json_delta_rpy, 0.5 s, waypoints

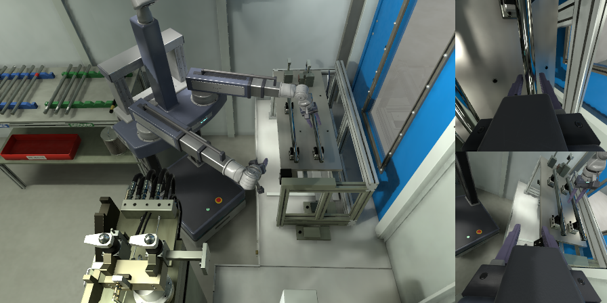R 547 81 132, -41 71 -58, 66 66 35, 46. L 542 507 52, 30 28 -91, 64 65 41, 35. Camera 1123 -561 1315, -48 38 -79, 68 73 -6

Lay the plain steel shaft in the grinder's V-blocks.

{"right": {"position": {"x": 0.0, "y": 0.7, "z": -0.3}, "rotation": {"roll": 0.0, "pitch": 0.1, "yaw": 0.0}}, "left": {"position": {"x": -1.4, "y": -2.0, "z": 1.5}, "rotation": {"roll": -0.8, "pitch": -2.0, "yaw": -0.7}, "grip": 0.55}}
